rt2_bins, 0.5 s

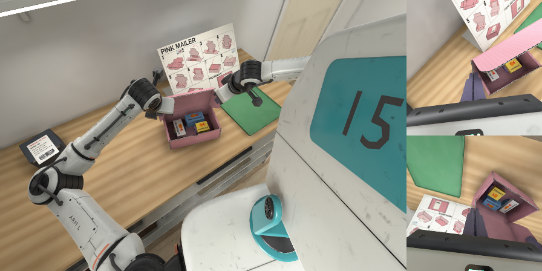R 569 -87 173, 49 11 -86, -39 92 -10, 2. L 562 157 174, 49 -9 -87, -35 -93 -10, 2. Base. Camera 65 147 744, 52 -18 -84, -28 -96 3

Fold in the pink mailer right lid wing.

0 118 139 120 152 112 65 255 118 116 121 103 110 192 254 128 128 128
